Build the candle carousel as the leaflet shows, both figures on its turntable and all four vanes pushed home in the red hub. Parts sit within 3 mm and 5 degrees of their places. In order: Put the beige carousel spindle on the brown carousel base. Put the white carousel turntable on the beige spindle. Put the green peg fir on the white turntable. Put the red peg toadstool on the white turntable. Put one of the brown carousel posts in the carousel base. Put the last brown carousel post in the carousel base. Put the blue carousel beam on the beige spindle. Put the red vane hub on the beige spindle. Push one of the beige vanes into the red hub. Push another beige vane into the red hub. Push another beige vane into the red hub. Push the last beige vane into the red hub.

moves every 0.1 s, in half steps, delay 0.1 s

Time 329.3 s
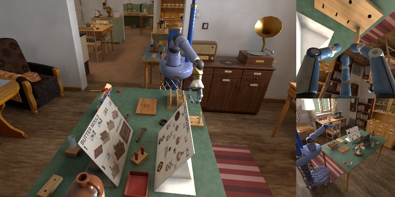C529 R584657523494587451599501489023t500480647i517510647m483509647e561578622

B501518501
B500511500
hold
R497502492
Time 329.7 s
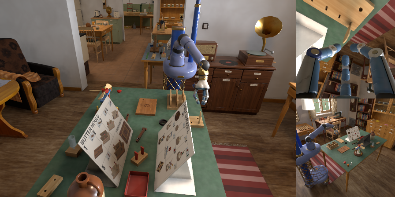C529 R592658522494587451599501490023t500480647i517510647m483509647e569578621

hold
hold
hold
hold
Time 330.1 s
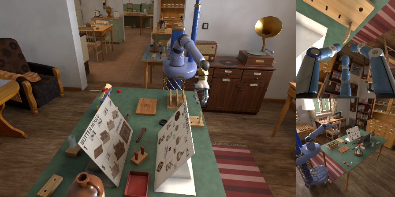C529 R591658522494587451599501490023t500480647i517510647m483509647e570578621

hold
R499528481
R501554469
R502562462
R500554462
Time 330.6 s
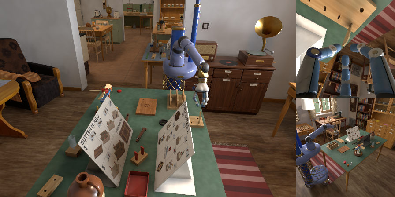C529 R591663519494587451599501490023t500480647i517510647m483509647e571584619

R498548465
R499540468
R499524477
hold
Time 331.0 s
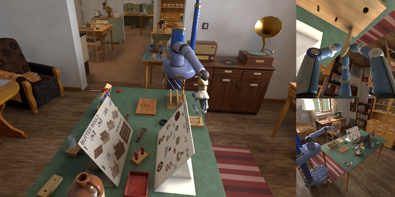C529 R591673513494587451599501490023t500480647i517510647m483509647e574597615

hold
hold
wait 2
R498502490
hold
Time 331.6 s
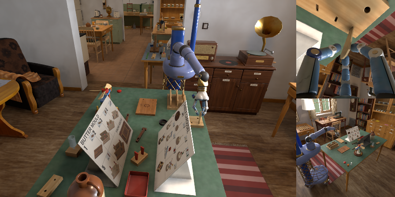C529 R591674513494587451599501490023t500480647i517510647m483509647e574598615

R498502490
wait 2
Rt500504500i497498500m503499500
Rt500506500i496497500m505498500
Rt500506500i495497500m505497500
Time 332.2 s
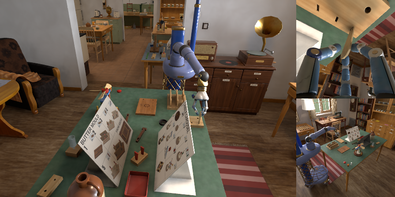C529 R591674513494587451599501490023t500480647i517510647m483509647e574598615

Rt500506500i495497500m505497500
Rt500506500i495497500m505497500
Rt500506500i495497500m505497500
Rt500501499i495497499m501499499
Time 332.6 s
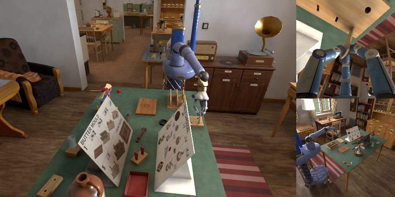C529 R591674513494587451599501490009t500488647i511506647m489506647e574598615

Ri494496499
Rt500507497i495496497m506496497
Rt500513495i492494494m512492494
Rt500517492i487491490m516489490
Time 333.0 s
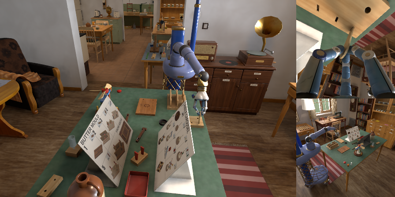C529 R591674513494587451599501490004t500488647i507505647m491506646e574598615

Rt500516491i486490489
Ri486489490m513488491
Rt500515492i487489490m512488491
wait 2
R500476491
R498448490
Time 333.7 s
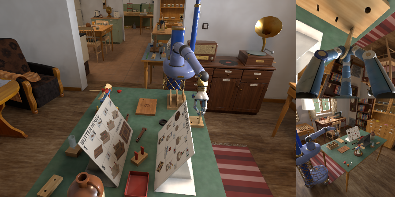C529 R591674513494587451599501490001t500491647i506505646m495505646e574598615

R492430494501498503500
R479424498503498508500
R443440506508494520500i488488491m511487491
R408464515513490532500
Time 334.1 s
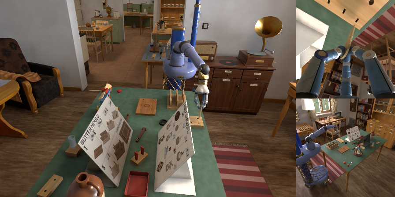C529 R588659513492587451599504491001t500491647i506505646m495505646e572589617

R391482519516490538500
R385490521517490541500
R384496523517488541500
R381496524516488542500e469448524
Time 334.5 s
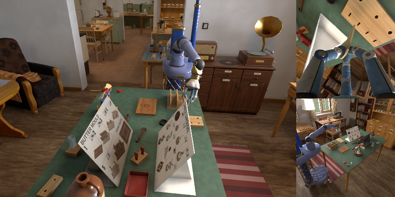C529 R566653519473587459595530500001t500490647i506505646m494505646e568583619

R381498526516488542500
R381498524516488542500
R381498526516490542500t500516491i489488491m510487491
R381496526516490542500
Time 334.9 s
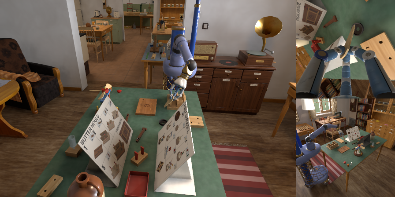C529 R543652526453581464583554512001t500490647i506505646m494505646e562579621

R381498526516488542500
R381500526516488542500
R381498526516488542500
R381498526516488542500e484472517
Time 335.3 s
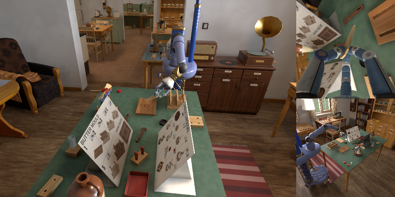C529 R513650534430564468558577528001t500490647i506505646m494505646e559576623

R381500526516488542500i490488491m509486492e482480513
R381502526516488542500
R381502526514488541500
R385502526514490539500
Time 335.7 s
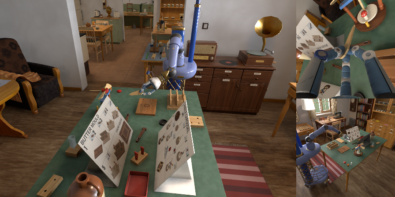C529 R487648541416544468529586542001t500490647i506505646m494505646e554578623

R399510517511492526500
R417516508506496514500
R433520503501498507500
R449520498
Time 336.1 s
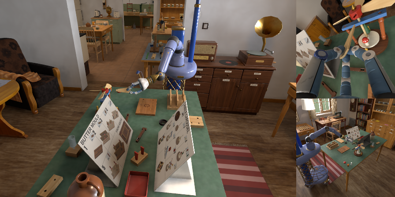C529 R465648546411529466509586550001t500490647i506504646m494505646e549584622

R470514498t500517490i491488492m508486492
R487506495
hold
hold
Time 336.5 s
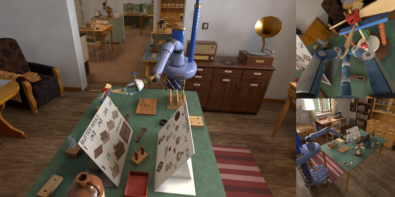C529 R458650546411528465508586550001t500490647i506504646m494504646e546587622

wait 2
R497506494
R497506492i492488493m507487493
hold
R497504494
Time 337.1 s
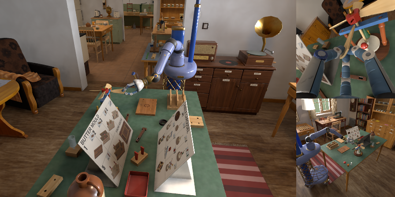C529 R458650546411528465507586550001t500490647i506504646m494504646e546587622

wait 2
R483506493495496509500e496484507
R471508494492492516500i493487492
R473510495494494512500
R482504495
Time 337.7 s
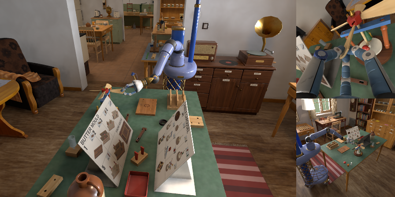C529 R455650546410521462501588547001t500490647i506504646m494504646e545590622

hold
R494504495
hold
hold
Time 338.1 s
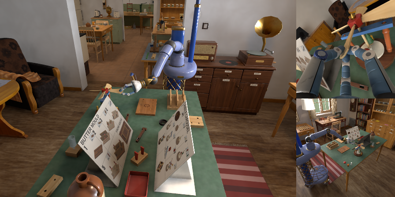C529 R453650546410519461498589546001t500490647i507504646m494504646e544591622

R494502495501500498500
R494502495502500496500
R491502495502500496500
R491502495
R492504494
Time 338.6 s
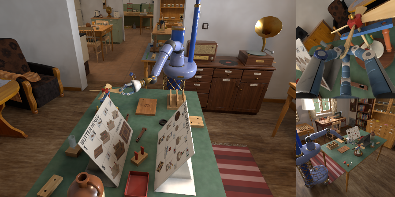C529 R453650546410521461500588547001t500490647i507504646m494504646e543590622

hold
hold
R495504497
R494504495t500518489i493487493
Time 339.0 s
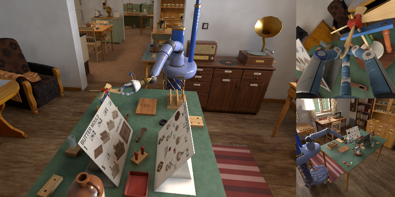C529 R452650546410521461500588547001t500490647i507504646m494504646e543591622

R493504492
hold
R496506495
R491506495
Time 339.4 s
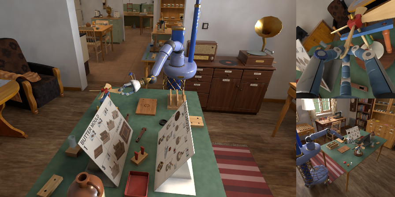C529 R452650546410521461500588547001t500490647i507504646m494504646e543591622

R487504495
R484504496
R484504496
R487508495500500504500
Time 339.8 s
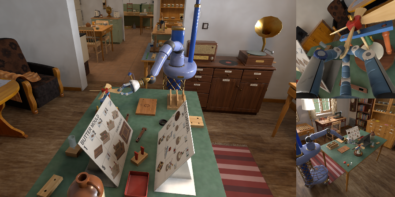C529 R450650547410521461500588547001t500490647i507504646m494504646e542591622

R493512496503498508500
R497512496502496510500
R497512496500498509500
R496510495
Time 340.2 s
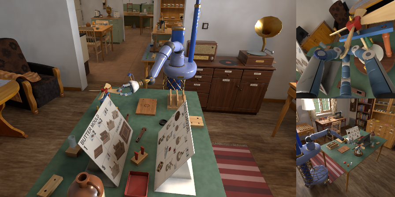C529 R449651547410517459495588548001t500490647i507504646m494504646e542594622

R497506494501500503500
R496504495
hold
hold
